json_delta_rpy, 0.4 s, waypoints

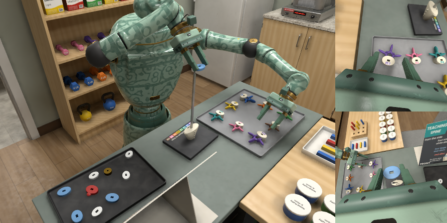R 578 23 1128, 63 26 -73, 38 -93 0, 45. L 669 319 844, 8 -68 -73, -99 -12 -1, 65. Base. Camera 1271 -403 1503, -75 32 -58, 40 92 -1

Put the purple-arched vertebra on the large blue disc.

{"right": {"position": {"x": -26.5, "y": -3.6, "z": -3.9}, "rotation": {"roll": 0.1, "pitch": -0.2, "yaw": -0.4}, "grip": 0.32}, "left": {"position": {"x": -0.1, "y": 0.1, "z": 0.0}}, "base": {"forward": 0.0, "left": 0.1, "turn_left": 0.0}}
